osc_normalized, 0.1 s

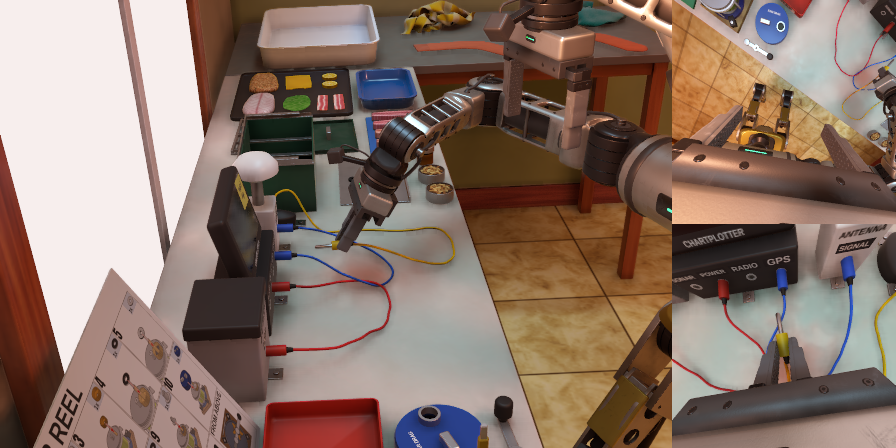R 459 -406 73, 48 -14 -87, -28 -96 0, 15. L 338 -47 398, 0 0 -100, 0 -100 0, 110. Base. Camera 909 698 769, -32 -81 -49, -92 39 -4

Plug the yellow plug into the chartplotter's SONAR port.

[0.081, 0.126, 0.002, -0.004, -0.007, -0.025, 0.99, 0.000, 0.000, 0.000, 0.000, 0.000, 0.000, -1.00, 0.000, 0.000, 0.000]
